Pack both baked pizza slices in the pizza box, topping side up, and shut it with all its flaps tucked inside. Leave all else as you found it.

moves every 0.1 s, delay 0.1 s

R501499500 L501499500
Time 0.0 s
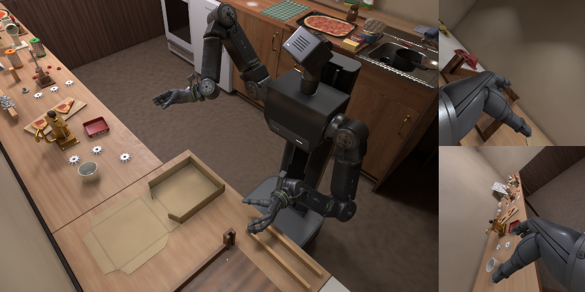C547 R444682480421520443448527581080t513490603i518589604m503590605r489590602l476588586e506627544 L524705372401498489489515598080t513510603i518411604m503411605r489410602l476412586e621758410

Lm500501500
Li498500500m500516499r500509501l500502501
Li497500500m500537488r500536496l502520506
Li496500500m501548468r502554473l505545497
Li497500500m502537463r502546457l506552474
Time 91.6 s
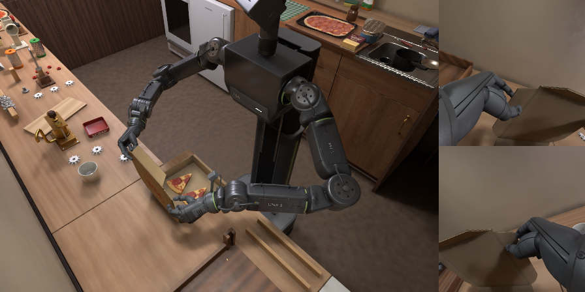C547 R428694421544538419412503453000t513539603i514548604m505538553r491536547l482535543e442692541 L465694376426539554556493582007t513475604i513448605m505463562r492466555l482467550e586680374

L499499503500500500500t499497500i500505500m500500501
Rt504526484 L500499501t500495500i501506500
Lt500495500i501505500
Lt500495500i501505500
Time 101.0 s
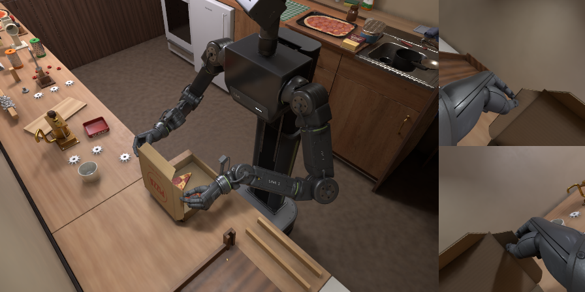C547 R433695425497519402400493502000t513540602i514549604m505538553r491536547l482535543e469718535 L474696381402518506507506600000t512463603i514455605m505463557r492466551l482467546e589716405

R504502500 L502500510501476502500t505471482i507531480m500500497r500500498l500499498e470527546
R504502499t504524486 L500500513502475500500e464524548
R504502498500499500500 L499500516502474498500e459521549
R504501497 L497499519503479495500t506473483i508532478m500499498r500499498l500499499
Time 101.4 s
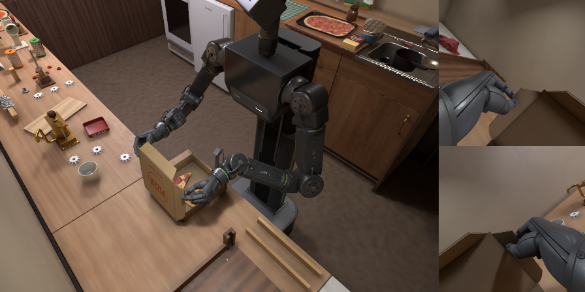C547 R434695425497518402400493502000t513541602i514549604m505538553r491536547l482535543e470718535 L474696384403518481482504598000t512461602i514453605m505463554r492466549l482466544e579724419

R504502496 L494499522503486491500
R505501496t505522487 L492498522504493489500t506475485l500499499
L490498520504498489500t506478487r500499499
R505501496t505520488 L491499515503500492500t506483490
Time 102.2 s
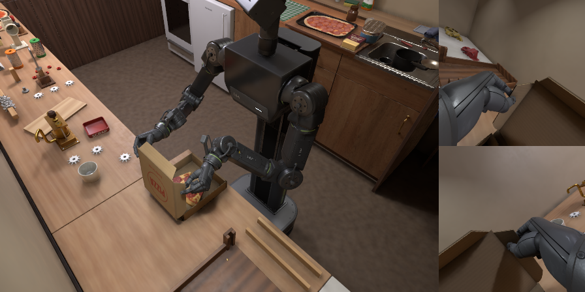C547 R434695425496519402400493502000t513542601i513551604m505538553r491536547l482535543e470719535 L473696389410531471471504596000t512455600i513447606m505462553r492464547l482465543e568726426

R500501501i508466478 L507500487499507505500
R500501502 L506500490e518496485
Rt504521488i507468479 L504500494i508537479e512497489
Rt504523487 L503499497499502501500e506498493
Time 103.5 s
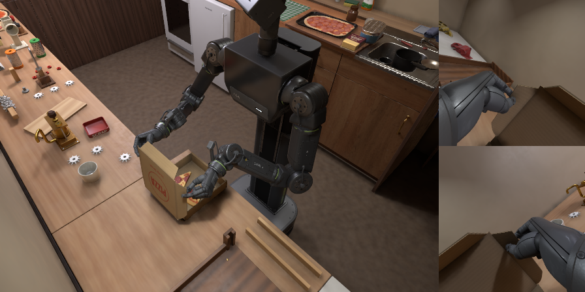C547 R434695425496518402400493503000t513539603i514548604m505538553r491536547l482535543e470719535 L474696386406527477477504597000t511456600i513450606m505462552r492464547l482465543e574725421

hold
Lt508477484
hold
Rt503517492i504479489
Rt501504498i501495498
Rt500499500i500501500
Rt500499500i500501500
Rt500499500i500501500
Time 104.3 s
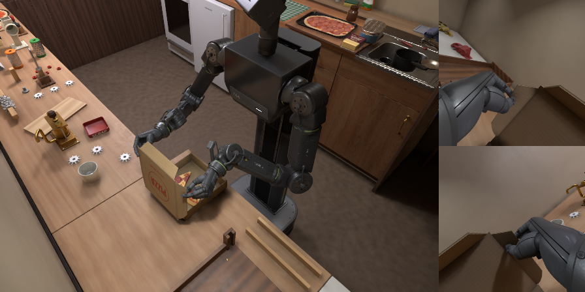C547 R434695425496518402400493503000t514538603i514550604m505538553r491536547l482535543e471719535 L474696386406527477477504597000t511456600i514450606m505462552r492464547l482465543e574725421

R501499500
R501499502 L501500500
R499500505500499500500i500499499
R497501510500498500500i500498499
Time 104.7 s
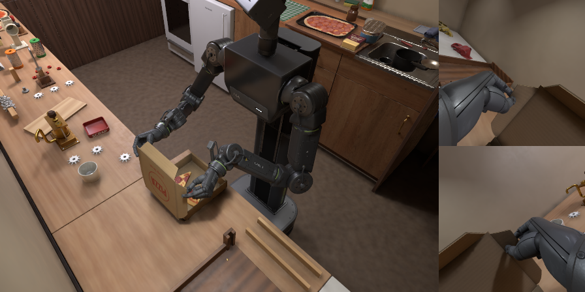C547 R433695425496518402400493503000t514537603i514552605m505538553r491536547l482535543e471719536 L474696386406527477477504597000t512456600i514450606m505462552r492464547l482465543e574725421

R496501513
R496500513500498500500t499500499
R497500509
hold
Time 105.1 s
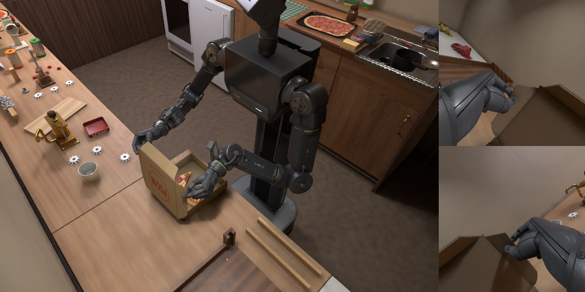C547 R432695429498518402400493501000t513536603i514551604m505538553r491536547l482535543e469717540 L474696386406527477477504597000t512456600i514450606m505462552r492464547l482465543e575725421

Ri500498499
Rt500497502i499504501m500499510r500498509l501498508
Rt500498502
Rt501502499i500496499m500500508r500499507l500499506 Lt508476483i507534481
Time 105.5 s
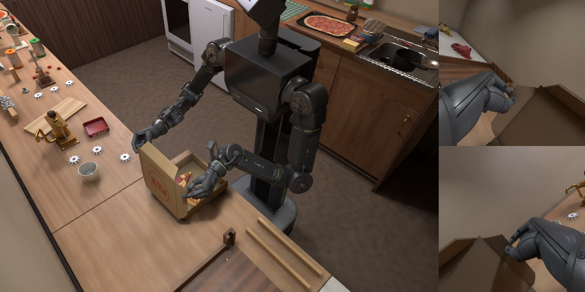C547 R432695429498518402400493501000t513535603i513553604m505536557r491534551l482533546e469717541 L474696386406527477477504597000t512456600i514449606m505462552r492464547l482465543e574725421

Rt502517492i503480493m500501500r500501500l500501500
Rt500497501i500502501m500500499r500500499l500500499
Rt500499501i500501501m500500501r500499500l500500501
Rt502511495i502488495m500499500r500499500l501500500
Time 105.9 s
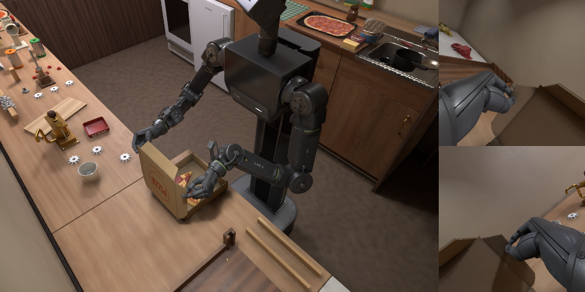C547 R432695429498518402400493501000t513536603i514551605m505537561r491534554l482533549e469717541 L474696386406527477477504597000t512456600i513449606m505462552r492464547l482465543e574725421

Rt504527485i505472485m500500497r500500498l501500498
Rt504529482i505470483m500500497
Rt504527483i505472483m500500497r500500498
Rm500500497r500500498l500500498
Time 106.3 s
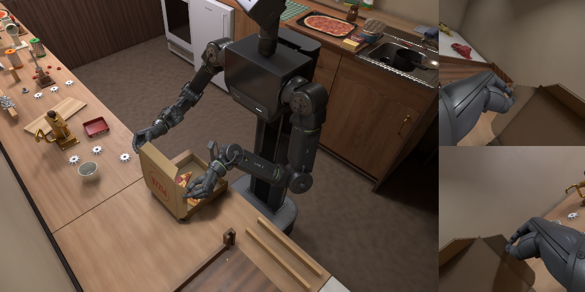C547 R432696429498518402400493500000t513539602i514548604m505537559r492534552l483533547e469717541 L474696386406527477477504597000t512456600i513449606m505462552r492464547l482465543e574725421

Rr500500498
R502499501500502500500m500500497r500500498l500500498 L501500501500498500500
R505500501499508500500 L502500505500496501500
R508500501499515499500m500500498r500500498l500501498 L502500509500493501500
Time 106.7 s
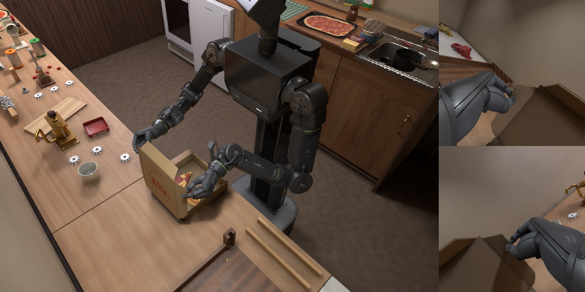C547 R432696429497518402400493502000t513540602i514549604m505537556r492534550l482533546e470718540 L474696386407527476477504597000t512456600i513449606m505462552r492464547l482465543e574725422

R510501501498520499500e542524469 L502500513500492501500
R513500500498523499500e547523462 L501500515500492502500
R516501499499525499500t505524485m500501498r500501499l500501499e547519459 L500501516499495502500t508476482
R520501498501523499500e538513463 L499501517498497503500
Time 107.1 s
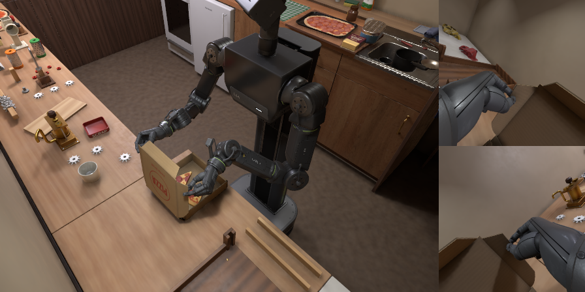C547 R434696430477517404403494522000t513542601i514550604m505537554r492534549l482534544e484725530 L475696389409526469469504595000t512455599i513448606m505462552r492464547l482465543e571726428

R522501499502517499500t505520488i506469481r500501499l500501499e524507475 L500502517496499504500
R524502499502510500500e515504487 L501503517496500505500
R524502500502504502500t504515491i506468481r500501499 L503503517495501504500t507478484i508538479
R524504500502501503500t504512493 L504504517496501502500
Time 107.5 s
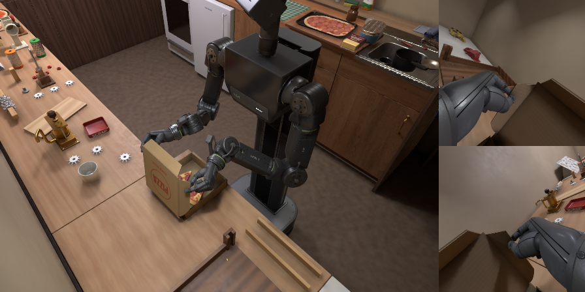C547 R439696431460519410408494540000t512548598i513554605m505538552r492535548l482535543e490727525 L476697392409521465466506594000t512453598i513445607m505462552r492464547l482465543e573727431

R525505499502500503500 L504504516496501500500t507481486i509540478
R524506499502500503500t504515490r500501499 L504504515497501499500
R523506498502500503500 L504504514497501499500t506484488i509543477
R520505497502499503500 L503504512498501499500
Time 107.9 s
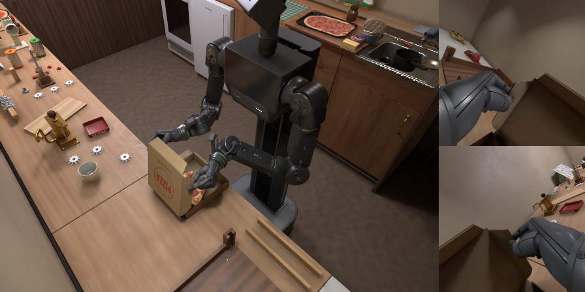C547 R445697432457519412410490541000t512549598i513557605m505538552r492536547l482535543e495727527 L478698396409519464465511593000t513451598i512442607m505462552r492464547l482465543e576727434

R515504497
L500501507
Rt504518487i507463481
L498500505
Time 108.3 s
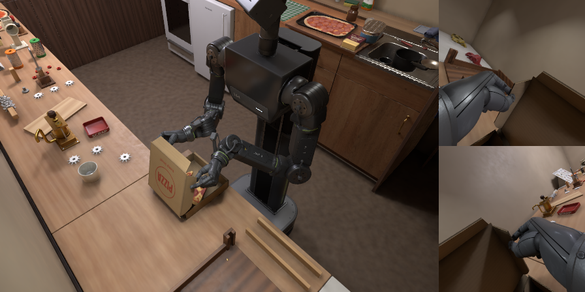C547 R448698432457519412410487542000t513546599i512557605m505538552r492536547l482535543e497727527 L479698398409519463464512593000t513452598i512442607m505462552r492464547l482465543e577727435

hold
hold
R504501496 L495500507
R505501495 L494500509
R506501494 L492500512
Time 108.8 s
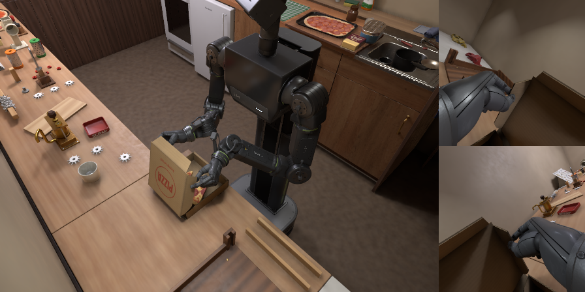C547 R448699432456519412410487542000t513546599i513557605m505538552r492536547l482535543e497728527 L479698398409519463464512593000t513452598i512442607m505462552r492464547l482465543e577728435

R506501494t503520485 L491500512t504484488
L492500510
R505501495 L494500508
L496500506500502500500
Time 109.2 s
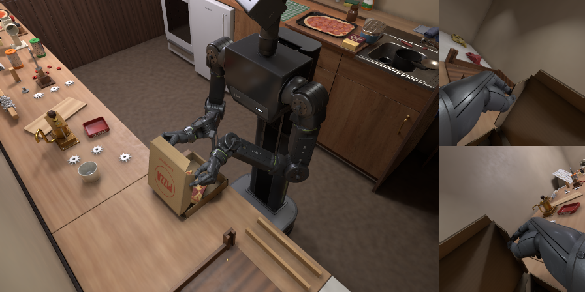C547 R449699432456519412410487542000t514545600i512557605m505538552r492536547l482535543e497728526 L478698400409519462464512593000t514453599i512441607m505462553r492464547l482465543e576728437

L496500505
hold
hold
hold
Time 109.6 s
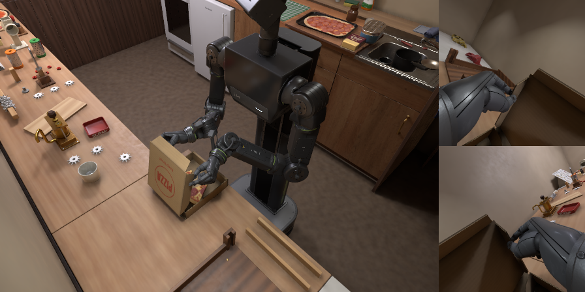C547 R449699431456519412410487542000t514545600i512558605m505538552r492536547l482535543e497728526 L478699401409519462464513592000t514454599i512441607m505462553r492464547l482465543e575728437

Rt502522484i507463482
R506502499500498498500 L499501507502502500500
R511504504499498496500 L504503511504502501500t502481487i509545476e506500503
R517507509498497494500 L510506516506502502500
R521509513497497492500e512499518 L514508521508502502500
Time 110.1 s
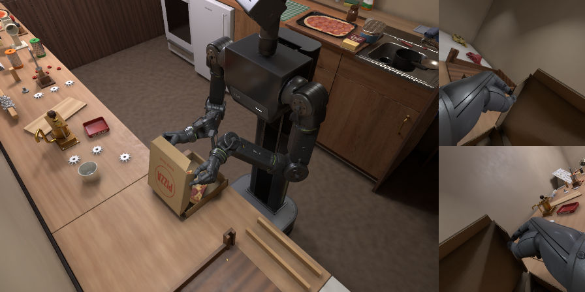C547 R450699432456520412410489542000t514545600i512558605m505538552r492536547l482535543e499728528 L479699402409520462464511593000t514454600i512441607m505462553r492464547l482465543e577728438

R523512515497497492500 L517510523508501502500
R524514516497497492500 L517513524508501502500
R523517515 L517515523506502502500
R523519514499498496500 L516517522
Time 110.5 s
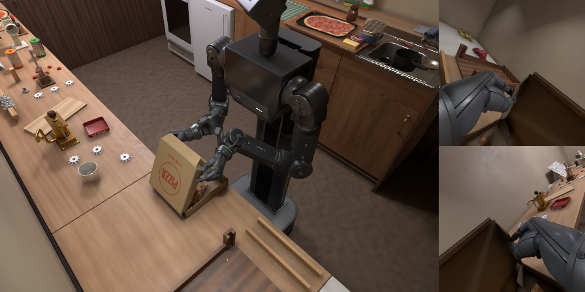C547 R456702438459520411409497542000t513545600i513558605m505538552r492536547l482535543e504727535 L484702408409520463463503593000t512455600i513442607m505462553r492464547l482465543e583728443

R521520513 L515518520t503479485
R519519511500498498500t503523483 L513518519e522496505
R515516508 L510515515e517497503
L505510511e510498501
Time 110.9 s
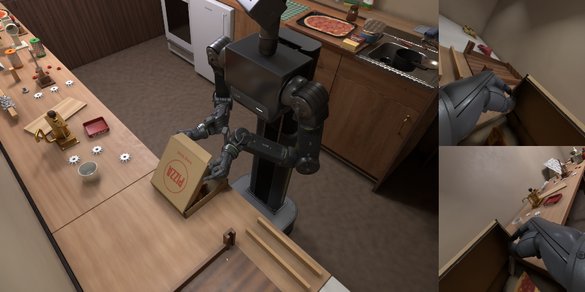C547 R462708443459520411409499542000t512545600i513558605m505538552r492536547l482535543e508725542 L490708413409520464463501593000t512455600i513442607m505462553r492464547l482465543e591726445

R507506500 Le504499500
hold
hold
hold
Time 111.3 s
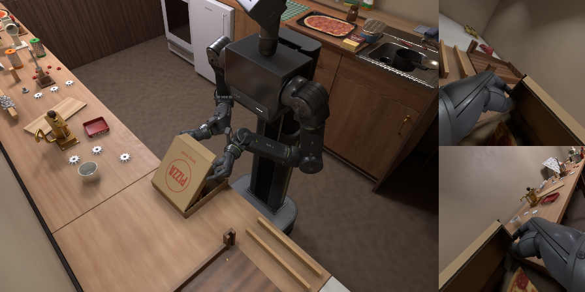C547 R463710444459520411409499542000t512545600i513558605m505538552r492536547l482535543e509725544 L491709414409520464463501593000t512455600i513442607m505462553r492464547l482465543e592726446

R505506499500497500500 L499505505
R507511501500496500500 L502510507501503501500e510497508
R510516504499495500500 L505515509501504501500e516495513
R511519505499495500500t503524482 L506517511500505501500e520494511
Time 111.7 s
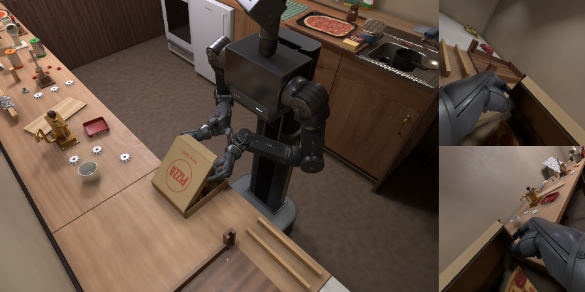C547 R464711445460520411409499541000t512545600i513558605m505538552r492536547l482535543e509725545 L492711415409520465464500593000t512456600i513442607m505462553r492464547l482465543e593726446

R511522505499494500500 L507520511500506501500e520493503
R511523505499493500500 L507521510500507501500
R509523504499493500500e489493518 L505521509500507502500
R508521503499493499500 L504519508500507502500t504477484
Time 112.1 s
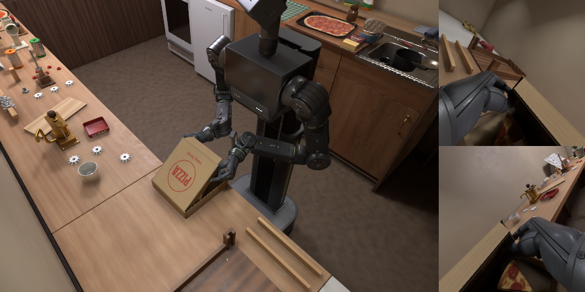C547 R467718448464518408407499537000t512545600i513558605m505538552r492536547l482535543e508722552 L495717418407518469468501595000t511456600i513442607m505462552r492464547l482465543e601723448

R506515501499494499500 L502513507
R505509499
L499503504
hold
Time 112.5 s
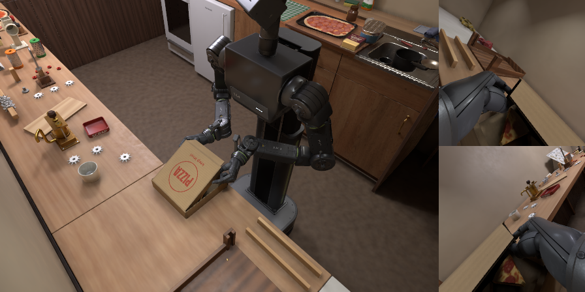C547 R468721449466517407406499534000t512545600i513558606m505538552r492536547l482535543e506721555 L496720419406516471471501596000t511456600i513442607m505462552r492464547l482465543e603723446

hold
Rt504524481
hold
R501502499500496499500 L499501501501504500500
R499503501 L501501498501505500500
R498503503500495499500 L503502496
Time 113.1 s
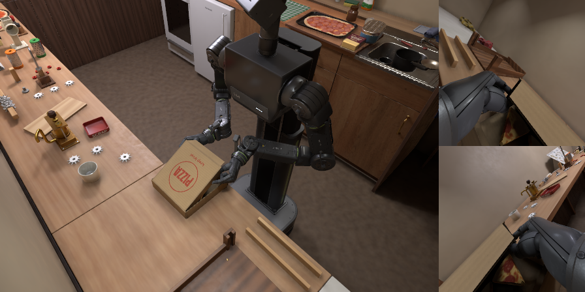C547 R468721449467517407406499533000t512544600i513558605m505538552r492536547l482535543e505720556 L496721419406516472471500596000t511456600i513442607m505462552r492464547l482465543e604722446

R497503503501495499500t502520486i504471489 L504502495501505499500t504482488i505535485
R498503502t501507496i501490498 Lt502493497i501512498
R499502501t501500500i499502500 L501502498t501500500i499498500
R500502501t501499500i499503500 L502503500500503500500t500500499i498497500
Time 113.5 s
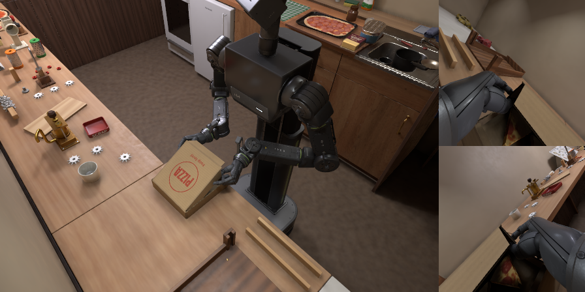C547 R467722451470517406405500530000t511543600i514558606m505538552r492536547l482535543e503719558 L498721417405517475474500597000t510458601i514443607m505462553r492464547l482465543e606721443

R501503503500498500500t501499500i499503500 L503505499t500501499i499497499
R502503505t500498500i500502500 L504505499i500497500
R504504506t500492501i500504500m500500502r500499501l500500501 L504504500t500508501i500496499m500500502r500500501l500501501
R507506508t500482503i500502500m500499505r500497503l500500502 L507506504t501516502i500498499m500501505r500502503l500500502
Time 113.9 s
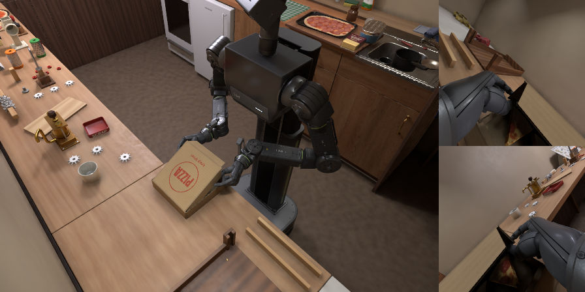C547 R467723451472517406404500529000t512540601i513561606m505538552r492536547l482535543e502718560 L498723417404517477476500597000t510461601i512439607m505462553r492464547l482465543e608721442

R509508510t501481503i500499500r500499504l500498504 L510508508t502519503i500502499r500501505l500502504
R506507510t501487503i500496500m500500505r500499503l501497504 L510508509t502513502i500504499m500500505r500501503l500501502
R501504510501500501500i500495500m500500505r500500505l501498504 L510506505i500504500m500500505r500500502l501501504
R491501515503500502500m500500505l501500503 L515503494499500498500m500500502r500500502l501501503
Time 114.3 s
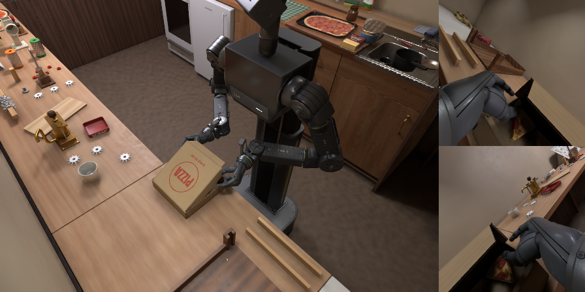C547 R469725454472517406404500528014t513522604i513561606m505537558r492534551l482533547e503717563 L501725419404517477476500597014t512478604i512440605m505463558r492466551l482467546e611719443

R482499522505499503500t500499500m500500502 L522500482498501495500t500500501m500500502l501501503
R476498528507499503500m500500502r500500502l500500501 L528498473496501493500m500500502e528480472
R475498530507499503500l500500501 L530497471496501493500r500500502l500500501e529477469
R482498522 L523498478497501495500
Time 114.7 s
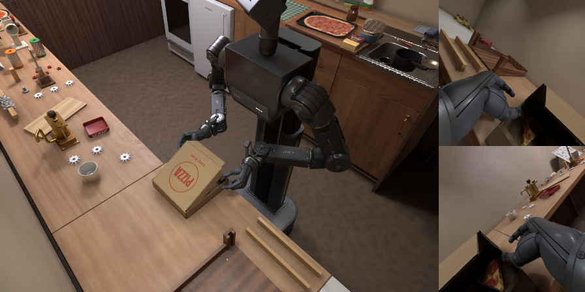C547 R465725460472520406404496527013t513521605i513558606m505537561r492534554l482533549e499713568 L506725415405520477477503597014t512479604i512442606m506463561r492466553l482467549e616716439

R490499513
R496499505 Lr500500501
hold
hold
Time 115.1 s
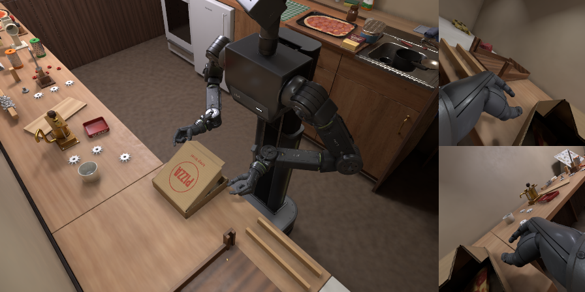C547 R460725465473524407404493527013t513521605i513558606m505537562r492534555l482533550e495708573 L512725410406524478479506597013t512479605i512442606m506463562r492466555l482467550e621711433

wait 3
R500500500 L500500499
R499501500
L500501499
hold
hold
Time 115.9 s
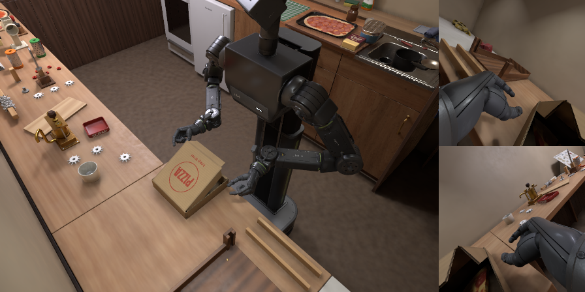C547 R460725465472524407404493527013t513521605i513558606m505537562r492534555l482533550e495708573 L512725410406524477478506597013t512479605i512442606m506463562r492466555l482467550e621711433

hold
L500499500
R500495500e496495500 L500495500e499496501
R500488500e496488500 L500488500e499489501
R500478500e497479500 L500478500e500481501
R500470500e499474501 L500470500e500475500
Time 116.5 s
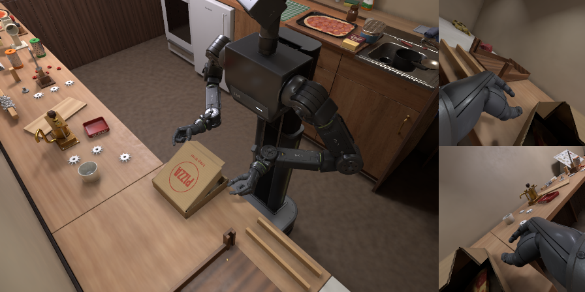C547 R460723465472524407404493527013t513521605i513558606m505537562r492534555l482533550e494705573 L512723410406524477478506597013t512479605i512442606m506463562r492466555l482467550e621709433

R501467500e500472501 L500467500e500472500
R501468500e500471501 L500468500e500472500
R500470500e500471500 L500470500e500472500
R500471500e500471500 L500472500e500472500
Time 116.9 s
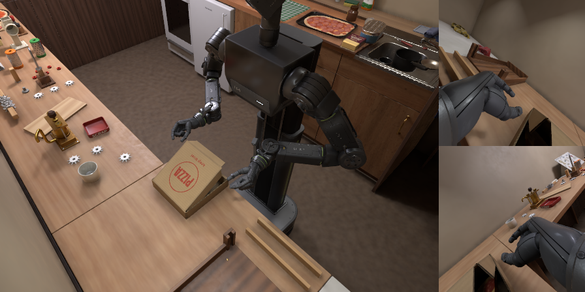C547 R460713465472524407404493527013t513521605i513558606m505537562r492534555l482533550e494697573 L512713410406524477478506597013t512479605i512442606m506463562r492466555l482467550e621700433

R500472500e500471500 L500472500e500472500
R500473500e500472500 L500474500e500472500
R500479500e500473499 L500479500e499472500
R500487500 L501487500
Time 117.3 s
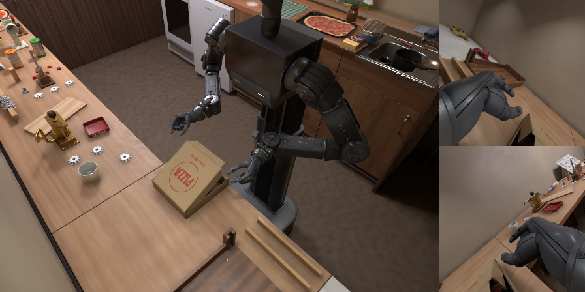C547 R460704465472524407404493527013t513521605i513558606m505537562r492534555l482533550e494688573 L512705410406524477478506597013t512479605i512442606m506463562r492466555l482467550e621691433

hold
hold
hold
R501499500501500501500 L498499499499500499500i500501500
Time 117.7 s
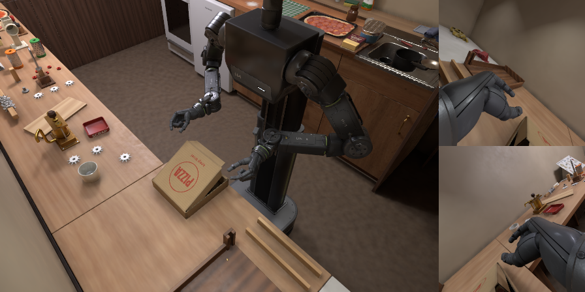C547 R460702465472524407404493527013t513521605i513558606m505537562r492534555l482533550e494685573 L512703410406524477478506597013t512479605i512442606m506463562r492466555l482467550e621688433

R503498498504498504500t500499500 L491498494494503494500t500502500i500499500
R507497496507496508500t500498500i499502500 L481497487489506487500
R510495494511494512500 L472496480484510481500t500505500i500496500
R512495493513493514500t500498500 L465496475480512476500t500501500i500499500e473507463
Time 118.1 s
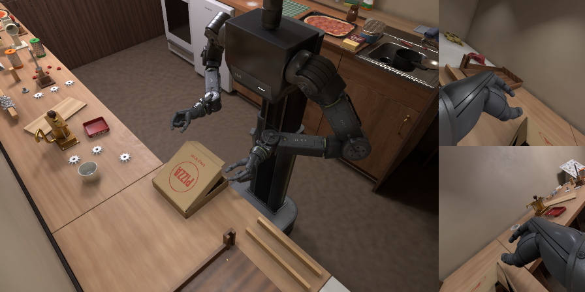C547 R461702465474528408404485523016t512520605i513559606m505537563r492534555l482533550e493685573 L508702407407532480484517597016t512481605i513440606m506463562r492466555l482467550e618690429

R512494492515493516500t500498500i500502500 L461496473478513474500t500505500i500495500e468505457
R513495492515493516500 L460496474477514472500t500501500i500499500e465503455
R514494492515492517500t500497500i500503500 L459496476477514472500t500506500i500494500e462501456
R514494493515492517500t500498500i500501500 L457497478477514472500t500501500i500500499e458499457
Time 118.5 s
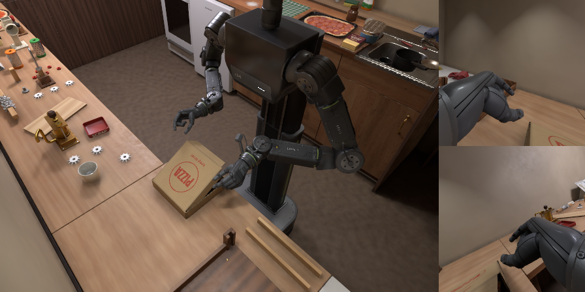C547 R465701462475538411407466512019t512518605i513561606m505537563r492534555l482533550e492685572 L496702398417553482507541591021t512484605i513437606m506463562r492466555l482467550e608692416

R514495492515492517500t500497500i500503500 L450500481478517472500t500506500i500494500e451497456
R513495492515492517500i500501500 L441504483480521472500t500501500i500499500e444493455
R513496491515492517500t500497500i500503500 L432508488482524473500t500506500i500494500e436489456
R513496490515492516500t500498500i500501500 L426512492484526473500t500502500i500499500e428485459
